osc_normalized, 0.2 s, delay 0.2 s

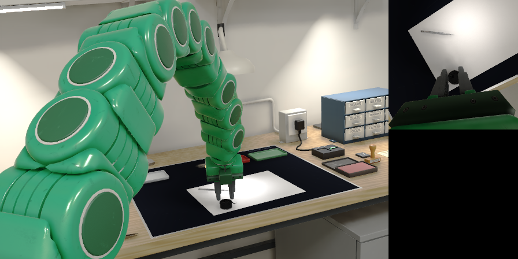R 518 637 818, 12 37 -92, 95 -30 0, 26. Camera 120 -383 1291, 29 92 -25, 94 -32 -8

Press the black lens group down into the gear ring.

[-0.087, -0.110, 0.129, -0.009, -0.001, -0.002, -0.15]
